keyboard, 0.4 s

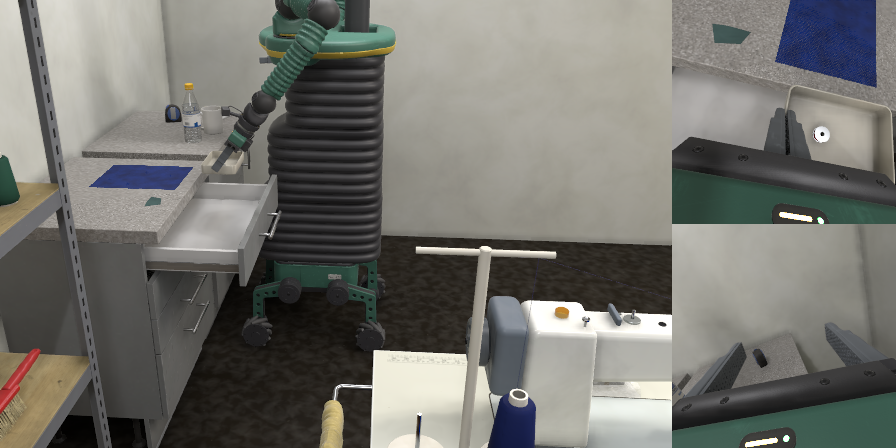R -295 517 2877, -98 7 16, 17 13 98, 110. L -370 687 1978, -60 80 4, 6 0 100, 2. Base. Camera 1557, 0 41 91, 100 -1 0

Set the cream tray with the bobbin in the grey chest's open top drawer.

L> d1 f57 x2
